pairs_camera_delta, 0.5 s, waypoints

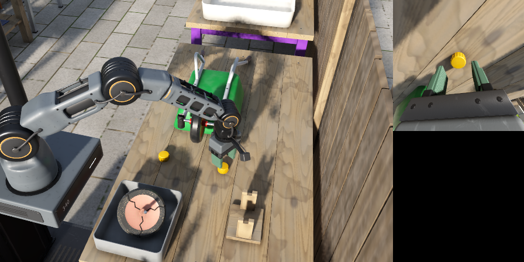R 90 89 1331, -1 73 68, -72 47 -52, 52. Camera 1026, 1 -74 -68

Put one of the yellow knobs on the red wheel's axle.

position x=+0 y=+30 z=+29 rotation rx=+0.0 ry=+0.2 rz=+0.0
